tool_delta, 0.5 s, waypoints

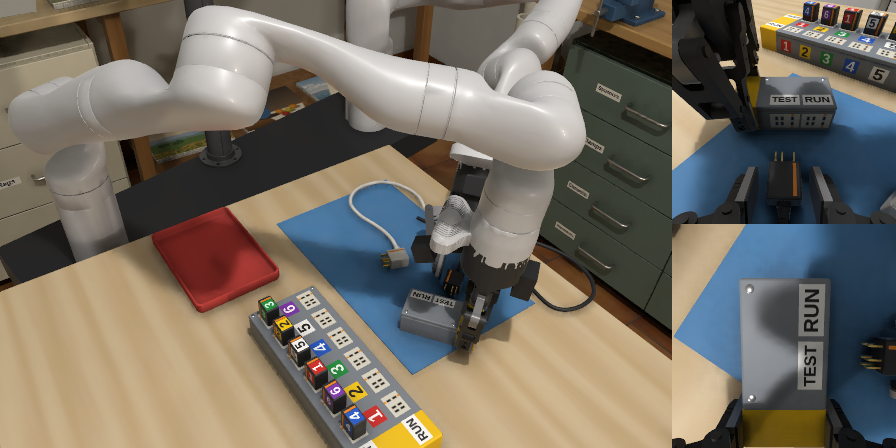R 176 623 536, -8 100 3, 36 0 93, 49. L 174 627 642, -29 57 -77, -93 0 36, 40. Camera 653, 0 65 76, 100 0 0

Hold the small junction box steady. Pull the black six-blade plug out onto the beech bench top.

R501501496500500500490 L520502485497501501497
